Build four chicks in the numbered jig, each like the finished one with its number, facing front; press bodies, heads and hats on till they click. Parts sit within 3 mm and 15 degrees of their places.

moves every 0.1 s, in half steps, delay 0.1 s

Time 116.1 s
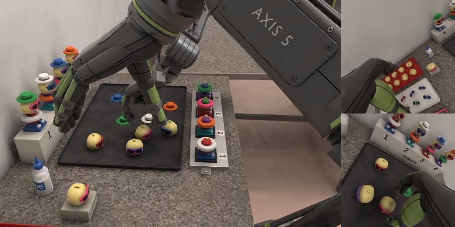C533 R480616429500600500406500534052t515513624i524580625m506580626r490540566l479539560e531547490 L481559340501600500600499493096t515512623i521394624m504394625r487393622l472396602e553543288

R501540502
R503542501
R503532501t500506501i500495500m500495500
R501518502
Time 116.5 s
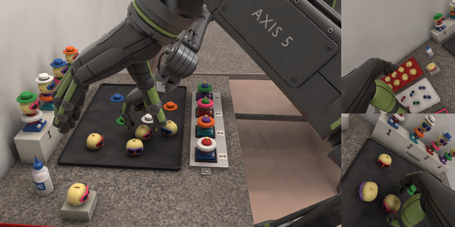C533 R480623429500600500406500534052t515513624i524580625m506580626r490540566l479539560e531551489 L481559340501600500600499493096t515512623i521394624m504394625r487393622l472396602e553543288

Rt500505500i500495500m500495500
R503500501t500505500i500495500m500495500
Rt500505500i500495500m500495500
Rt500504500i500495500m500494500
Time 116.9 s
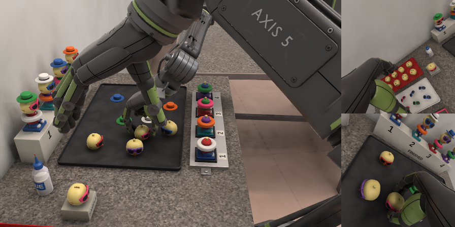C533 R480625429500600500406500534041t515519625i524575625m506575626r490540566l479539560e531553489 L481559340501600500600499493096t515512623i521394624m504394625r487393622l472396602e553543288

Rt500501500i500499500m500499500
Rt501513497i499495499m500495498r500500499l500501499
R504494503t502525493i499489497m500490496r500500497l501500497
R505472502500498500500t503532489i498485496m499485494e499480503
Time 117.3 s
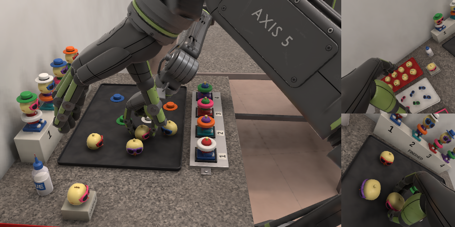C533 R480625429500600500406500533036t515521624i524572626m506572626r490541566l479539559e531553489 L481559340501600500600499493096t515512623i521394624m504394625r487393622l472396602e553543288

R512444497t502530490r500500497l501500497e499462507
R529428486500492500500t502530490i498483496m499483494r500500497l501500497
R551426477500486500500
R567436469500482500500r500500497l500500498
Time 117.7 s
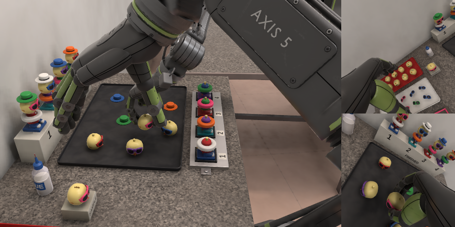C533 R484614427500600500404500529034t515522624i524572625m506572625r490540562l479539555e531547490 L481559340501600500600499493096t515512623i521394624m504394625r487393622l472396602e553543288

R578454464500480500500r500500497l500500498e500474500
R584470459500476500500e497476488
R588480457499476498500t503531490r499501497l500501498
R588490457499476498500
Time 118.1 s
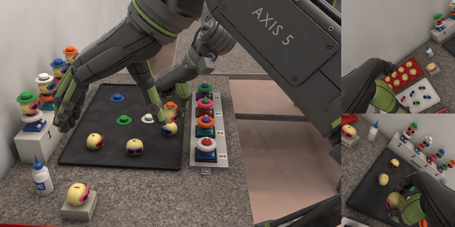C533 R501605419500600500401500514034t515522624i524572625m506571625r491540559l479539553e531541490 L481559340501600500600499493096t515512623i521394624m504394625r487393622l472396602e553542288

R586496458500476500500
R577500462500478500500
R562502472499482498500r500501499l500501499e493498472
R535502485e496496482
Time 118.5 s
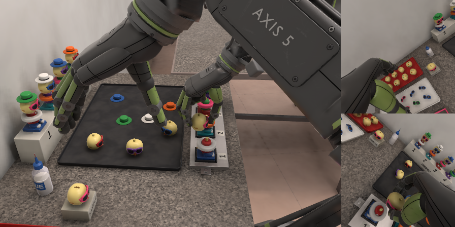C533 R518605410500600500400500497034t515522624i524572625m506571625r490541557l479540552e529541485 L481559340501600500600499493096t515512623i521394624m504394625r487393622l472396602e553542288

Re498498492
R503498501
Rr500501499l500501500
hold
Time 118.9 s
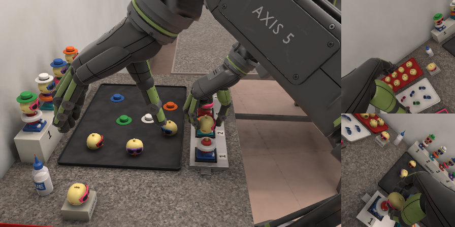C533 R521605408500600500400500495034t515522624i524572625m506571625r490542556l478541551e529540483 L481559340501600500600499493096t515512623i521394624m504394625r487393622l472396602e553542288

hold
hold
R504496503
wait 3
R504508500499500503500
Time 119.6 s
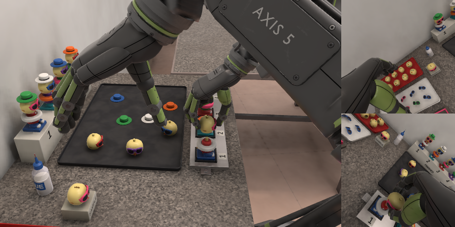C533 R521605408501600500400501495034t515522624i524572625m506571625r490543556l478542551e529540483 L481559340501600500600499493096t515512623i521394624m504394625r487393622l472396602e553542288

R506518499500502504500
R506520499
R503516501
R503514501
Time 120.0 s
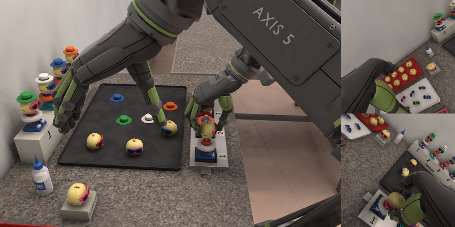C533 R521609408499600500400499495034t515522624i524572625m506571625r490543556l478542551e528543481 L481559340501600500600499493096t515512623i521394624m504394625r487393622l472396602e553542288

R503514501
R503508501
hold
hold
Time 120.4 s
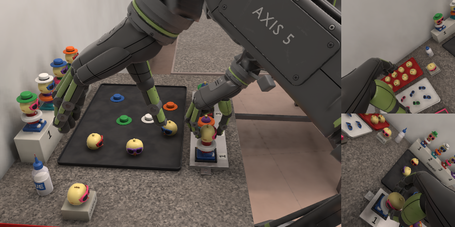C533 R522611408499600500400499495034t515522624i524572625m506571625r490543556l478542551e528545481 L481559340501600500600499493096t515512623i521394624m504394625r487393622l472396602e553542288

R501504502
R501512502
R502514504
R502516504
R502516504
